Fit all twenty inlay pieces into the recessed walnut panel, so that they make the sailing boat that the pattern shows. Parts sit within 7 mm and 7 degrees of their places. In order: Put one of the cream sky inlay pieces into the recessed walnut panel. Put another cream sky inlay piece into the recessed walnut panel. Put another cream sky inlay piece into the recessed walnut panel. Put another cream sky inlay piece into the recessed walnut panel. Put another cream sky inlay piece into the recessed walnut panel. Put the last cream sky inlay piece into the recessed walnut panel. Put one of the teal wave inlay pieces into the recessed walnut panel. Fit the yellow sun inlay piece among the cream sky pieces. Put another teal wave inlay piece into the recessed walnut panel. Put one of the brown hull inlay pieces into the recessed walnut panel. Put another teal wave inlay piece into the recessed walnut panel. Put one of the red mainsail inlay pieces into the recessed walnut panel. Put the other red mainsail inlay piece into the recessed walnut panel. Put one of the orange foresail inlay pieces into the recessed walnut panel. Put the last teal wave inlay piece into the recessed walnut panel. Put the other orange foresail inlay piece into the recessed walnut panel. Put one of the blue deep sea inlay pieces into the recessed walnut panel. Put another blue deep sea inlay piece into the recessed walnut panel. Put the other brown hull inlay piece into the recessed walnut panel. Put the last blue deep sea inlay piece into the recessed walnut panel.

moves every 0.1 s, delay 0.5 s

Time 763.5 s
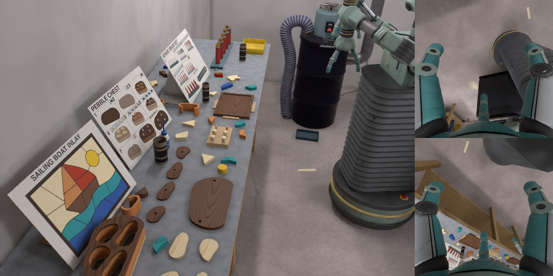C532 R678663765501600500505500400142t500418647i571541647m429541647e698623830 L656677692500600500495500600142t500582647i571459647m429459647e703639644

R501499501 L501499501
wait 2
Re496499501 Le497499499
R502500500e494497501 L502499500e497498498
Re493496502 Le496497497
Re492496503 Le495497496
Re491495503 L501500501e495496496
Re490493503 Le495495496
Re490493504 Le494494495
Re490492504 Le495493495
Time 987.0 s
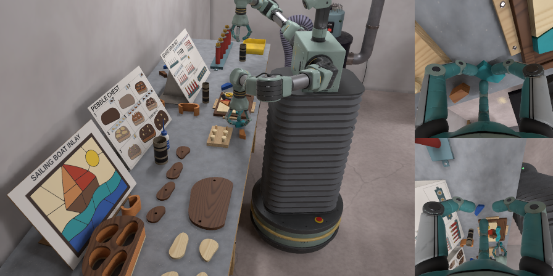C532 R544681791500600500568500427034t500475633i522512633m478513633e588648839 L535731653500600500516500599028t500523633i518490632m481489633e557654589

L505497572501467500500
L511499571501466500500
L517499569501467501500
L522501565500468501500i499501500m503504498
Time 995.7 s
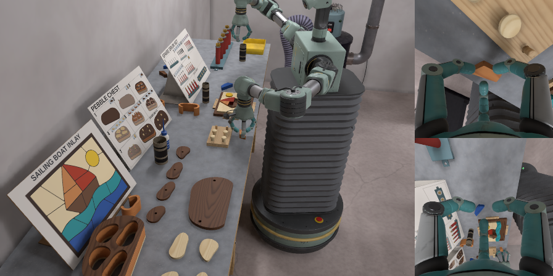C532 R544681791500600500568500427034t500475633i522512633m478513633e588648839 L538732629500600500414500551034t500526633i522488633m478487633e577662572

Lt500495500i496502500m504502500
Lt500494500m504503500
Li496502500m504503500
Lt500496500i496502500m504503500
Lt500502500i496502500m500500499
Lt500500499i498501499m503502498
L501498500t500499498i498501498m504502497
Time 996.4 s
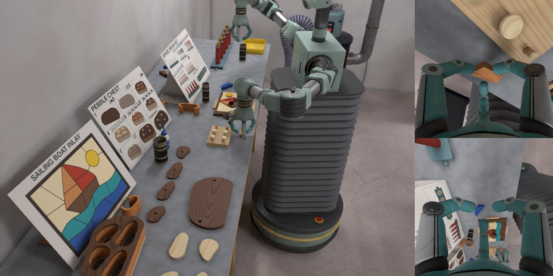C532 R544681791500600500568500427034t500475633i522512633m478513633e588648839 L538733629500600500414500551030t500523633i520489633m480488633e577662572

L501492500t500497498i498501498m504503498
L500483501500501500500
L496469509500502500500e491481509
L490460519500503500500
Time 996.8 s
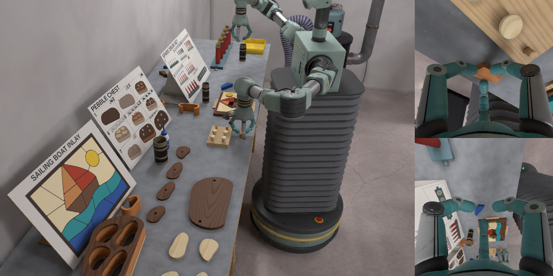C532 R544681791500600500568500427034t500475633i522512633m478513633e588648839 L538732629500600500414500551025t500522633i516491633m482489633e577662572

L483465537499505500500
L478478553499507500500
L477491565500508500500
L480497569500509500500
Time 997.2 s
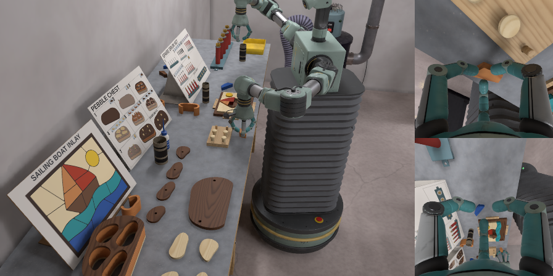C532 R544681791500600500568500427034t500475633i522512633m478513633e588648839 L537729630500600500414500552025t500521633i516491632m482489633e576660572

L486499571501509500500
L491499571500509501500
L497500570501509501500
L502501566501509501500
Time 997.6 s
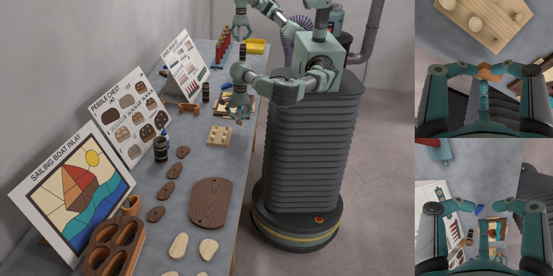C532 R544681791500600500568500427034t500475633i522512633m478513633e588648839 L531718644500600499418500557025t500521633i516491632m482489633e562653585

L505505556501507500500
L506510544500505500500
L505510529500504500500
L504508518
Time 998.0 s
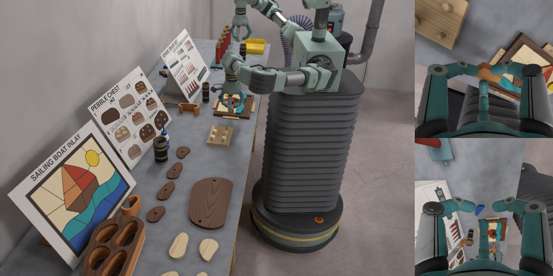C532 R544681791500600500568500427034t500475633i522512633m478513633e588648839 L525718673500600499426500567025t500521633i516491632m482489633e546652606

L503504508
hold
hold
hold
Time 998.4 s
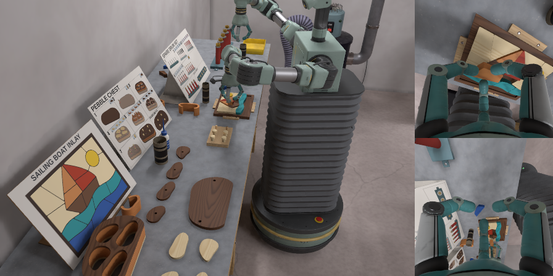C532 R544681792500600500568500427034t500475633i522512633m478513633e588648839 L527721689500600499431501572025t500521633i516491632m482489633e539654622

L500500498502503499500
L499502498504506497500
L499503498504506497500
L500504499502504498500t500498499i499500500m505504497
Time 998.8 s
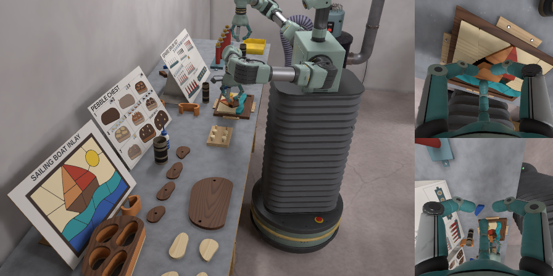C532 R544681791500600500568500427034t500475633i522512633m478513633e588648839 L527723693500600499432501573025t500521633i516491632m482489633e538655624

L501504499501502499500
L501503499
L502501499
L503500498
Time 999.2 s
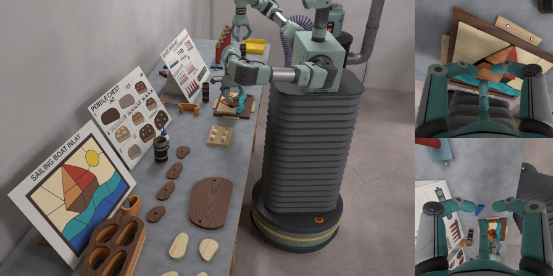C532 R544681791500600500568500427034t500475633i522512633m478513633e588648839 L527724693503600503436500577025t500521633i516491632m482489633e539656622

hold
hold
L501501499
L501503499
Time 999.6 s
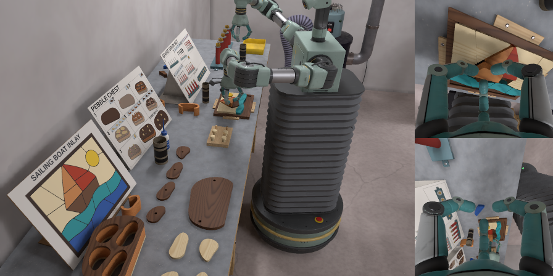C532 R544681791500600500568500427034t500475633i522512633m478513633e588648839 L527725693504600503437500578025t500522633i516491632m482489633e539657622

L501504499
L501505499
L501505500
L501505500
